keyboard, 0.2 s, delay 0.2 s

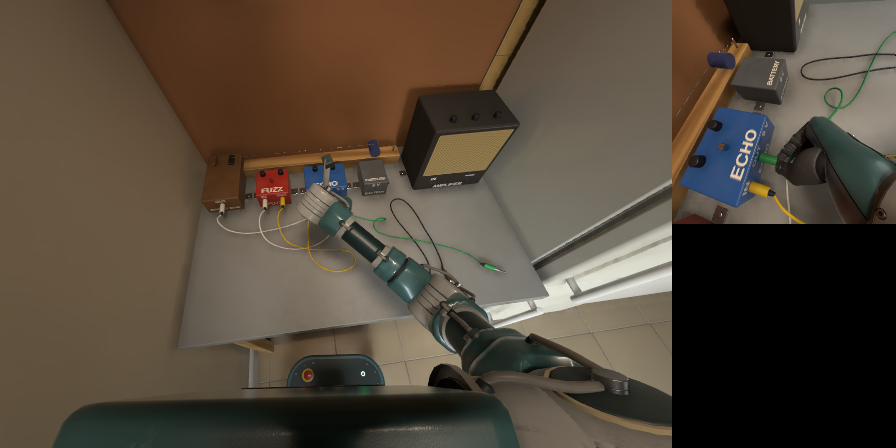R -23 627 453, -40 72 56, 90 42 10, 0, tips 12 41 125, 16 56 126, 6 44 66, -9 41 59, -21 41 53. Base. Head -1 59. Camera 669, 0 86 52, 100 0 0

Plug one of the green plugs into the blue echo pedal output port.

> middle 0 1 0 ring -1 1 -1 little 0 1 -1
